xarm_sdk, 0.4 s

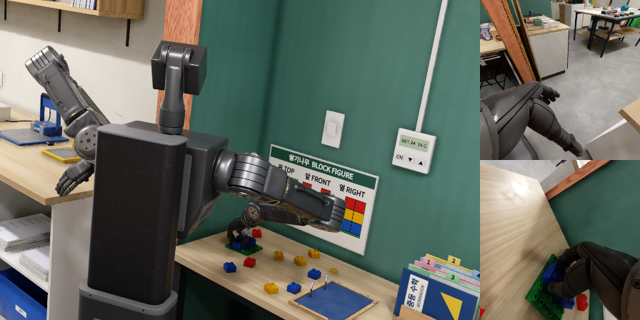R 532 -90 29, 35 -12 -93, 33 95 0, 26, tips 12 20 104, 20 58 105, 5 58 105, -8 35 48, -18 34 43. L 289 415 196, 42 40 -82, 85 -48 21, 81, tips 13 10 103, 18 -89 104, 3 -89 105, -11 -90 102, -24 -88 86. Base. Camera -1241 -542 790, 93 26 -25, 29 -95 12
right.set_servo_cartesian([532.2, -90.4, 28.6, 179.8, 21.6, 160.8])
right.set_gripper_position(272)
right.move_thumb(12.4, 19.8, 104.3)
right.move_index(20.0, 58.1, 105.2)
right.move_middle(5.0, 58.2, 104.7)
right.move_ring(-8.2, 34.5, 47.7)
right.move_little(-18.1, 34.4, 43.3)
left.set_servo_cartesian([288.8, 414.9, 196.5, 165.8, -32.7, 68.5])
left.set_gripper_position(850)
left.move_thumb(12.6, 10.3, 103.3)
left.move_index(17.8, -89.0, 104.3)
left.move_middle(3.3, -89.5, 105.3)
left.move_ring(-10.6, -90.1, 102.1)
left.move_little(-23.6, -87.9, 85.7)
base.move(0.0, 0.0, 0.0)

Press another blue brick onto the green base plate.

right.set_servo_cartesian([531.9, -89.5, 16.3, 179.8, 21.6, 160.9])
right.set_gripper_position(115)
right.move_thumb(15.6, 47.9, 94.0)
right.move_index(18.6, 43.2, 100.2)
right.move_middle(4.5, 44.2, 99.1)
right.move_ring(-8.2, 34.6, 47.5)
right.move_little(-17.8, 34.4, 43.3)
left.set_servo_cartesian([289.2, 415.1, 196.3, 165.8, -32.6, 68.5])
base.move(-0.1, -0.1, 0.0)
